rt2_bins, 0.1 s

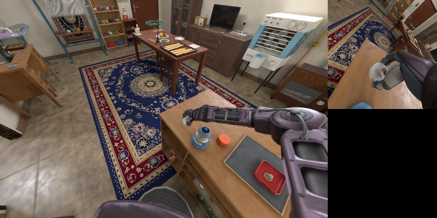R 551 16 109, 0 0 -100, 79 61 0, 50, tips 13 8 105, 21 70 105, 6 72 105, -8 34 48, -18 34 43. Base. Camera 126 24 671, 63 22 -75, 33 -95 0

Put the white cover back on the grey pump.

0 126 126 134 128 128 141 144 128 128 128 128 128 128 128 128 128 128 128 128 128 128 128 128 128 128
